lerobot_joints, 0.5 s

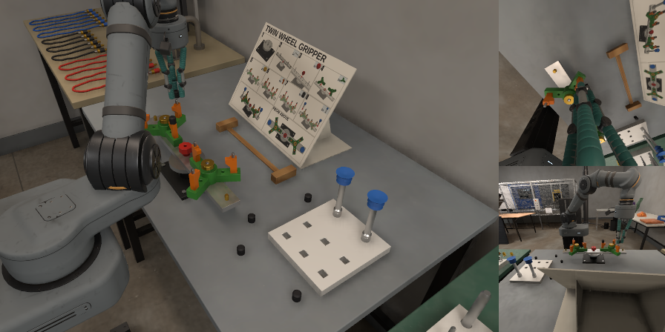R joints -11 -44 37 63 -29 95 -78, 467 386 1024, 0 -1 -100, 97 25 0, 17. Torso joints 743. Base. Camera 108 -520 1523, 43 65 -63, 83 -56 0
{"j1.pos": -10.9, "j2.pos": -44.0, "j3.pos": 37.4, "j4.pos": 63.1, "j5.pos": -29.2, "j6.pos": 95.5, "j7.pos": -78.5, "grip.pos": 13, "t1.pos": 742.9, "forward.pos": 0.0, "left.pos": 0.0, "turn_left.pos": 0.0}

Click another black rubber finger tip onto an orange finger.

{"j1.pos": -10.4, "j2.pos": -44.5, "j3.pos": 37.4, "j4.pos": 63.5, "j5.pos": -28.6, "j6.pos": 94.4, "j7.pos": -78.0, "grip.pos": 6, "t1.pos": 742.9, "forward.pos": 0.0, "left.pos": 0.1, "turn_left.pos": 0.0}
